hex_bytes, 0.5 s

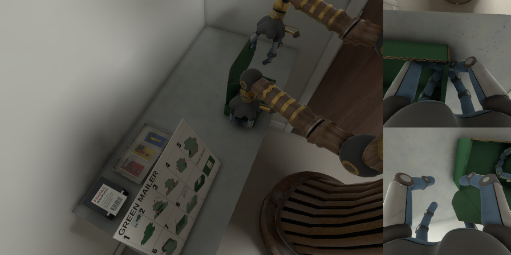R 265 834 875, -23 96 -17, -92 -27 -28, 88, tips 0 -54 179, 54 0 179, -2 54 179, -54 0 179. L 167 958 586, 0 100 1, 34 1 -94, 10, tips 0 10 173, 19 -5 168, 6 -20 168, -8 -1 172. Base. Camera 972, -6 86 50, 100 7 0

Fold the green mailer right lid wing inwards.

ACA9838FD5F870182A8CE8008008008008008008127F77FC8008008008037FE8027EF7FB805FFF800800800800800800800800800800800800800800800
